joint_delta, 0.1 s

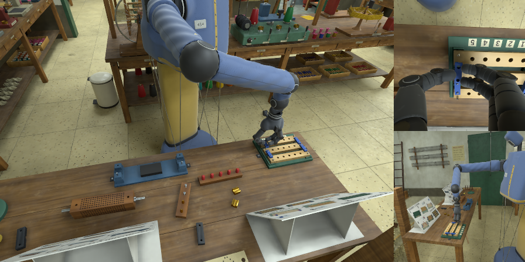R joints 91 22 -113 103 -68 -5 106, 698 -25 62, 1 1 -100, 43 90 1, 8, tips 0 -18 159, 15 13 161, -15 13 160. Torso joints 761. Base. Camera 1098 -800 880, -57 45 -68, 60 80 2

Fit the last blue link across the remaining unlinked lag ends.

R499497498498499498499492t500506497i500494497m500497499 B500500500
